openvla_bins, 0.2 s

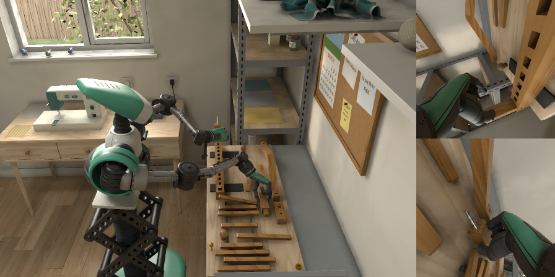R 262 291 1706, 3 100 -6, 100 -3 -1, 17, tips 15 25 124, 15 71 125, 6 44 74, -10 40 66, -21 39 59. L 66 -11 1996, 1 -11 99, -100 2 1, 29, tips 15 -16 125, 15 -77 125, 7 -43 73, -10 -40 65, -21 -39 57. Base. Camera 1185, -3 -85 -52

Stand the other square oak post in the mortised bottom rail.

127 116 120 130 128 128 5 128 130 127 128 128 128 128 128 128 128 128 127 128 127 127 131 132 112 98 129 128 77 128 128 128 128 128 128 128 128 128 128 128 128 128 128 129 128 128 128
